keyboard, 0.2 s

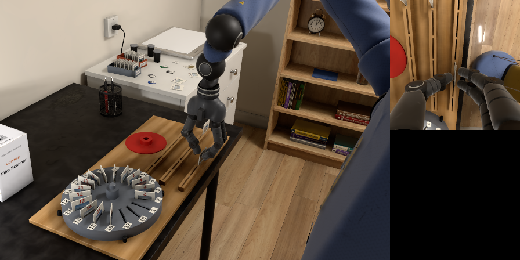R 67 631 991, 0 100 1, 92 0 -40, 10, tips 0 -17 176, 15 16 178, -15 15 178. Camera 700, 3 50 87, 100 -7 0

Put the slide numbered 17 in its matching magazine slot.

> a1 x1 index 0 -1 0 middle 0 -1 0
